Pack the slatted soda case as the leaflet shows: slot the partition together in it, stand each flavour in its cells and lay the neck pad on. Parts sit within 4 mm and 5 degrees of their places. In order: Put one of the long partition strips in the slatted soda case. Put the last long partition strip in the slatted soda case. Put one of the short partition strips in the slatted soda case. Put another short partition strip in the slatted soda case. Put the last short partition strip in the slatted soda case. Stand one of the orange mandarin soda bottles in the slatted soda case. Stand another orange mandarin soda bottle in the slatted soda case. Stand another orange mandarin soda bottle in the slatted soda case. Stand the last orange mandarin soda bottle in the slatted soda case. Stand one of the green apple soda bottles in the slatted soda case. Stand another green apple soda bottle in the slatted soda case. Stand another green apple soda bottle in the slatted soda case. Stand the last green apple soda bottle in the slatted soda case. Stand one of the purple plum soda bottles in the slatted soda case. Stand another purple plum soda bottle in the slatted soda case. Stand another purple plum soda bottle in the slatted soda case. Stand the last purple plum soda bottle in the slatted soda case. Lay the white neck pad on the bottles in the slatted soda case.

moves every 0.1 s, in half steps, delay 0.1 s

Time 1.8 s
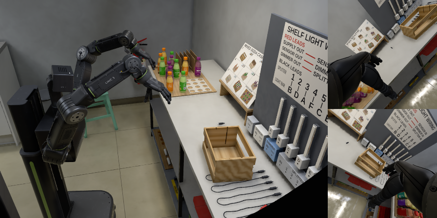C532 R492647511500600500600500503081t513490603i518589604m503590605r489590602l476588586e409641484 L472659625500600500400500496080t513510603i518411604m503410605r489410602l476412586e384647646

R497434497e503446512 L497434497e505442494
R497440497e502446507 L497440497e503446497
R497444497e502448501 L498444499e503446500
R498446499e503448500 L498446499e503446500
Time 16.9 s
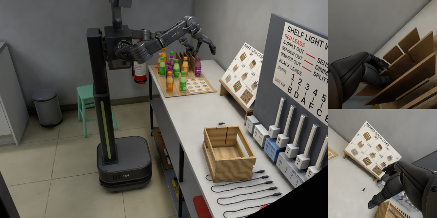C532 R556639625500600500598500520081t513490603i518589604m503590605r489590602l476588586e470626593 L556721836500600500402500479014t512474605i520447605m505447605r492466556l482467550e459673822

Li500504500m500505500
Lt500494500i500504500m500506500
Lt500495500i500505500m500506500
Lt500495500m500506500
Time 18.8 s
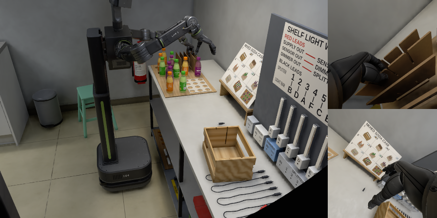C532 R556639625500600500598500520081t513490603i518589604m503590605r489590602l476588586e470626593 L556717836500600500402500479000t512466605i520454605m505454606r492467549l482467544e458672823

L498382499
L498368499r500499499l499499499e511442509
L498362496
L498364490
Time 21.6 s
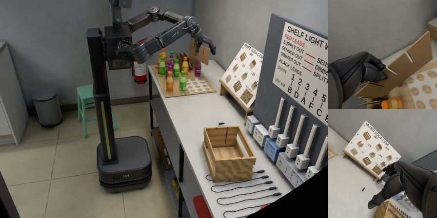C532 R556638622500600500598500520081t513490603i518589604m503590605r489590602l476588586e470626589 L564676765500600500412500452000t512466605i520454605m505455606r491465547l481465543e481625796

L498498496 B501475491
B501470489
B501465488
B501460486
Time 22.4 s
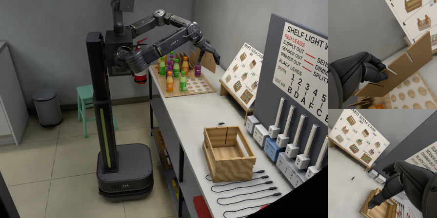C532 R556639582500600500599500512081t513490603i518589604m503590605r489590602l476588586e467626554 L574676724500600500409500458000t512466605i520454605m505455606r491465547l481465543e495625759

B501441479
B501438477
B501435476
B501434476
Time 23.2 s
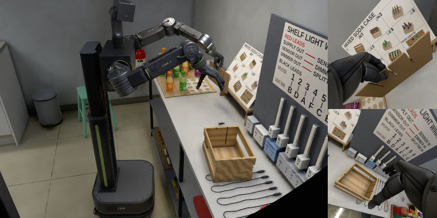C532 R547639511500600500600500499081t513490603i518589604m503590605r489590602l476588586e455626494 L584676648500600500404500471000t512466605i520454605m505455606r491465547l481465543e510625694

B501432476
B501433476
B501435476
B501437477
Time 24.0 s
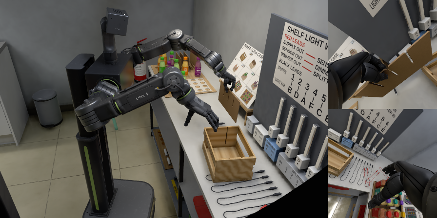C532 R529639441500600500599500485081t513490603i518589604m503590605r489590602l476588586e436626438 L584676573500600500401500484000t512466605i520454605m505455606r491465547l481465543e517625629

B501453483
B501458484
B501462486
B501467488
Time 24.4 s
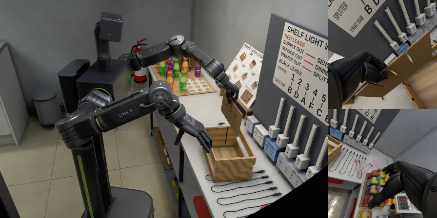C532 R520639417500600500598500480081t513490603i518589604m503590605r489590602l476588586e428626420 L582676546500600500401500489000t512466605i520454605m505455606r491465547l481465543e518625606

B501472490
B501478492
B501483494
B501489496
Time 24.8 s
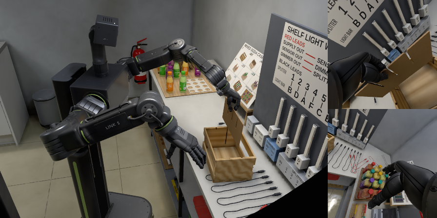C532 R514639403500600500597500478081t513490603i518589604m503590605r489590602l476588586e423626410 L580676530500600500400500492000t512466605i520454605m505455606r491465547l481465543e517625594

B500494498
hold
hold
hold
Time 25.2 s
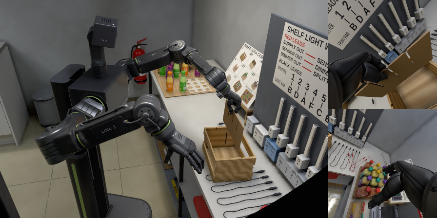C532 R513639401500600500597500477081t513490603i518589604m503590605r489590602l476588586e422626408 L580676528500600500400500492000t512466605i520454605m505455606r491465547l481465543e517625592

hold
hold
L508512499503502500500t500488496r500499500
L520526501504504498500
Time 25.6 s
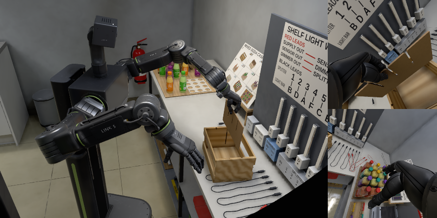C532 R513639401500600500597500477081t513490603i518589604m503590605r489590602l476588586e422626408 L580676527500600500400500492000t512466605i520454605m505455606r491465547l481465543e517625592

L528536500505504497500
L530536498507504495500
L520526498
hold
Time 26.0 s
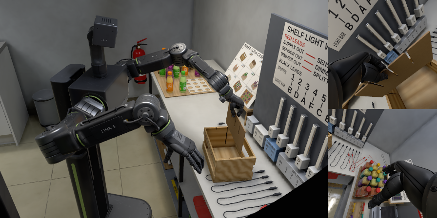C532 R513639401500600500597500477081t513490603i518589604m503590605r489590602l476588586e422626408 L585682527502600504400502495000t512466605i520454605m505455606r491464547l481465543e519629588

hold
hold
hold
hold
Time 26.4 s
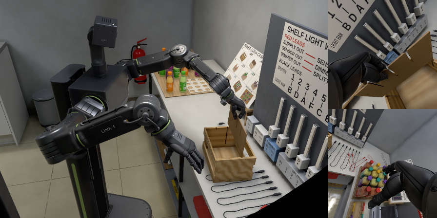C532 R513639401500600500597500477081t513490603i518589604m503590605r489590602l476588586e422626408 L585683527502600505400503495000t512466605i520454605m505455606r491464547l481465543e519629588

L499500502
hold
hold
L499510502
L499522502
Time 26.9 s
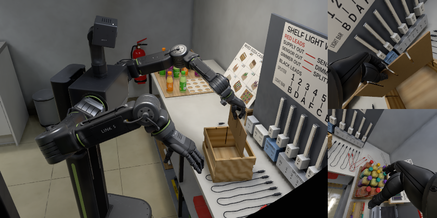C532 R513639401500600500597500477081t513490603i518589604m503590605r489590602l476588586e422626408 L585683527502600504400503495000t512466605i520454605m505455606r491464547l481465543e519629588

L500526500
L498522499
L499522502497500500500
L497524507496500499500
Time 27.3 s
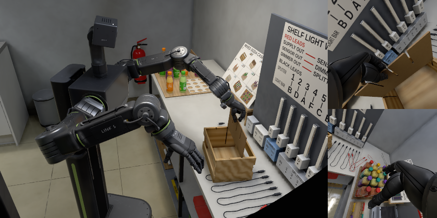C532 R513639401500600500597500477081t513490603i518589604m503590605r489590602l476588586e422626408 L586688526502600504400502495000t512466605i520454605m505455606r491464547l481465543e520632587

L496526512493500499500
L496526512493500499500
L497518510493500499500
hold
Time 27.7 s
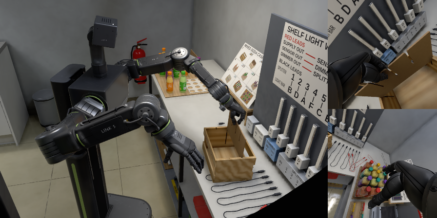C532 R513639401500600500597500477081t513490603i518589604m503590605r489590602l476588586e422626408 L585692527503600501400503495000t512466605i520454605m505455606r491464547l481465543e520634590

hold
hold
hold
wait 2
L501498506e501496493
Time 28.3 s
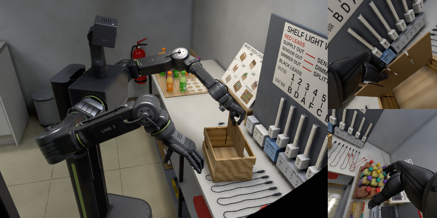C532 R513639401500600500597500477081t513490603i518589604m503590605r489590602l476588586e422626408 L585692527503600499400503495000t512466605i520454605m505455606r491464547l481465543e520634590

hold
hold
hold
L497526503
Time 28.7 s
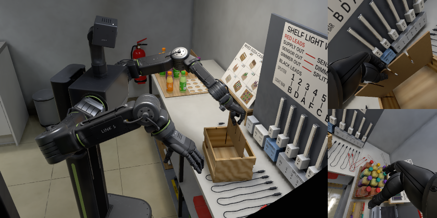C532 R513639401500600500597500477081t513490603i518589604m503590605r489590602l476588586e422626408 L586692528503600500400503495000t512466605i520454605m505455606r491464547l481465543e520633590

L497556503
L497584503
L497596503
L497598503i498506498m500506497e508550481
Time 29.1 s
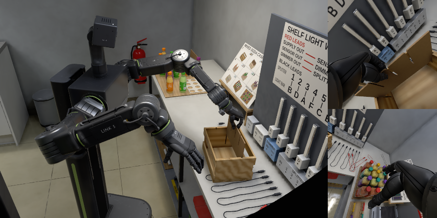C532 R513639401500600500597500477081t513490603i518589604m503590605r489590602l476588586e422626408 L586702528502600500400502495000t512467605i520454605m505455606r491464547l481465543e521640589

L496594505500498500500e506550479
L499578504e503540480
L497562503
L497538503
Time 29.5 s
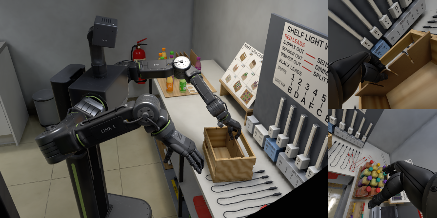C532 R513639401500600500597500477081t513490603i518589604m503590605r489590602l476588586e422626408 L585718528502600500400502494000t512467605i519454605m505455606r491464547l481465543e522647586

hold
hold
hold
Lt501494498i500503499m500503499
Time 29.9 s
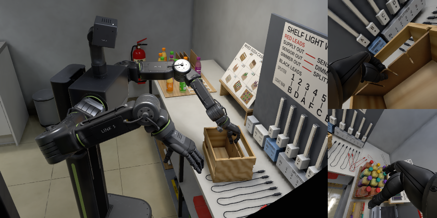C532 R513639401500600500597500477081t513490603i518589604m503590605r489590602l476588586e422626408 L585721528502600500400502494000t512467605i519454605m506455606r491464547l481465543e522648586

L499498504t500501500i500501500m500501500
Li500499500m500499500
Lt500501500i500498500m500498500
Lt500501500i500497500m500497500
Lt500502500i500497500m500497500
Lt500507499i500493500m500494499r500500502l500501503
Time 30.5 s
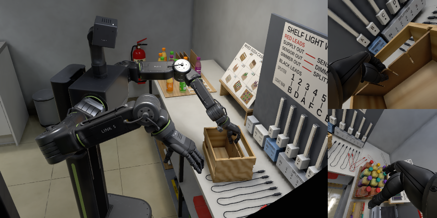C532 R513639401500600500597500477081t513490603i518589604m503590605r489590602l476588586e422626408 L585721528502600500400502494005t512470605i519451605m506452606r491464547l481465543e522648586

Lt500505499i500496500r500501503
Lr500503504l501501505
Lr500502505
Lt501500500r500500503l500500502
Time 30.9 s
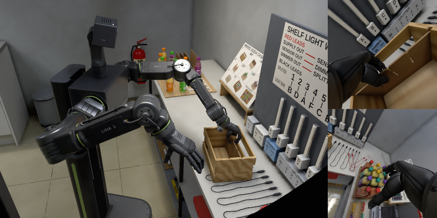C532 R513639401500600500597500477081t513490603i518589604m503590605r489590602l476588586e422626408 L585721528502600500400502494014t512474604i519447605m506447605r491467551l482466547e522648586

L499496502r500500503l500500501
L497480503l500500501
L497456507500502500500r500500502
L492432522500508500500
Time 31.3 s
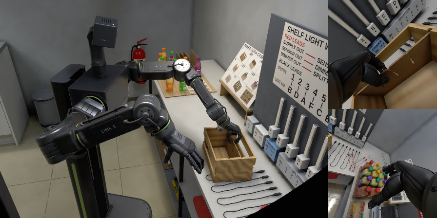C532 R513639401500600500597500477081t513490603i518589604m503590605r489590602l476588586e422626408 L585718528502600500400502494014t513474605i519447605m506447605r491466554l482466549e522647587

L486414543500516500500r500500501l500500501
L480416569500524503500e483446589
L473432591500532503500e474456610
L472456596500534503500e466466609
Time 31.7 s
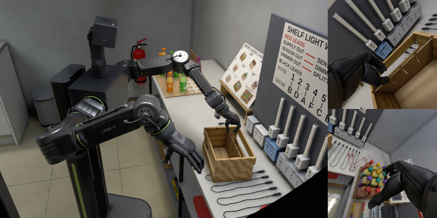C532 R513639401500600500597500477081t513490603i518589604m503590605r489590602l476588586e422626408 L583705538502600500400502507014t513474605i519447605m506447605r491466555l481466550e519638601

L474476587500532503500l501501501e466486596
L480488563500522503500
L488496537500512503500
hold
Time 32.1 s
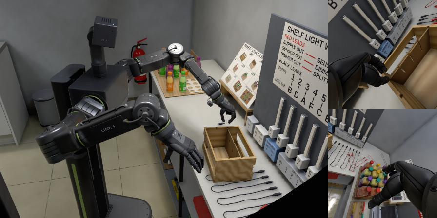C532 R513639401500600500597500477081t513490603i518589604m503590605r489590602l476588586e422626408 L579702550501600500402501521014t513474605i519447605m506447605r492466555l482467550e514636615

hold
hold
hold
B500501500
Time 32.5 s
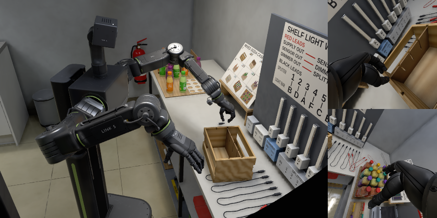C532 R513639401500600500597500477081t513490603i518589604m503590605r489590602l476588586e422626408 L579702550500600500402501522014t513474605i519447605m506447605r492466555l482467550e514636615

B500505501
B499510503
B499516505
B498522506
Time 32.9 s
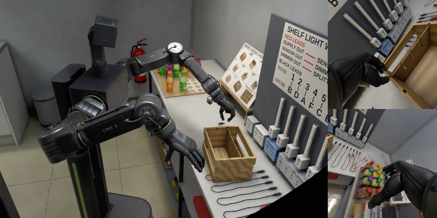C532 R515639405500600501598500478081t513490603i518589604m503590605r489590602l476588586e424626412 L580702554500600500402500521014t513474605i519447605m506447605r492466555l482467550e514636620

B498528508
B498533509
B497538511
B497543512
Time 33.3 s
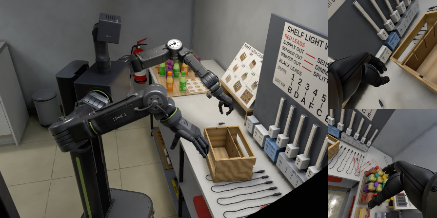C532 R520639421500600500598500480081t513490603i518589604m503590605r489590602l476588586e429626426 L581702572500600500402500518014t513474605i519447605m506447605r492466555l482467550e514636636

B496548513
B496552514
B495556516
B495560517
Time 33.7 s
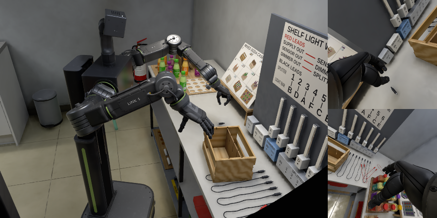C532 R528639447500600500599500484081t513490603i518589604m503590605r489590602l476588586e436626448 L582702600500600500401500514014t513474605i519447605m506447605r492466555l482467550e512636661

B495564518
B495567518
B495569519
B494571520
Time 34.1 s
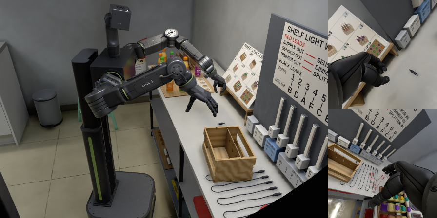C532 R536639481500600500599500490081t513490603i518589604m503590605r489590602l476588586e445626476 L583702637500600500400500509014t513474605i519447605m506447605r492466555l482467550e509636693

B494573521
B494575521
B494576521
B493577522
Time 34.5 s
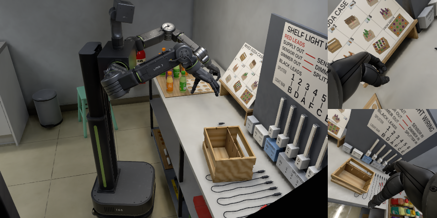C532 R543639519500600500600500496081t513490603i518589604m503590605r489590602l476588586e453626509 L580702678500600500400500503014t513474605i519447605m506447605r492466555l482467550e504636730

B493577522
B493577522
B494576521
B494575521
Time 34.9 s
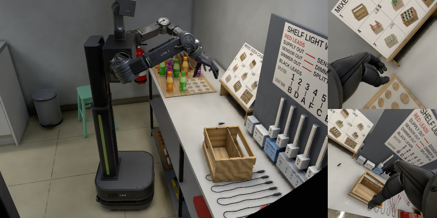C532 R548639560500600500600500502081t513490603i518589604m503590605r489590602l476588586e458626544 L575702720501600500400501497014t513474605i519447605m506447605r492466555l482467550e495636767

B494573520
B494572520
B494570519
B495567519
